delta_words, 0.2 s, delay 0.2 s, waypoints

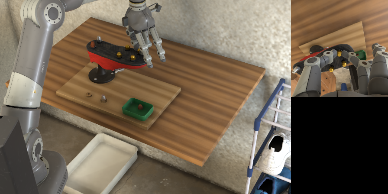R -57 1021 1518, 0 100 0, 57 0 -82, 11, tips 0 -19 175, 30 104 172, 0 15 177, -30 108 170. Camera 1211, -2 64 77, 100 3 0

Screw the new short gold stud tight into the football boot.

R left 1 cw 34 open 1t500498500i500502499m500501500r500500500
